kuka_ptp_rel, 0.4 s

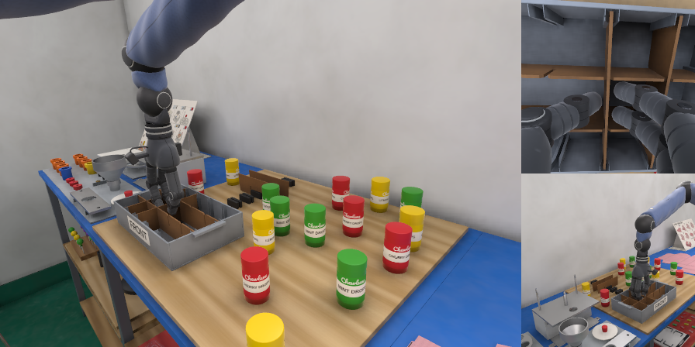R joints 105 11 -106 120 -68 6 99, 546 120 72, -1 6 -100, -16 98 6, 12, tips 0 -19 177, 15 16 178, -15 16 178. Torso joints 622. Base. Camera 373 -635 388, 49 81 -32, 85 -53 -5

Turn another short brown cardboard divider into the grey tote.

PTP_REL {A1 1.35, A2 0.41, A3 1.06, A4 -0.12, A5 -0.50, A6 2.07, A7 -3.17}
GRIP(14.1)
SET_thumb({thumb_x 0.0, thumb_y 1.1, thumb_z 0.1})
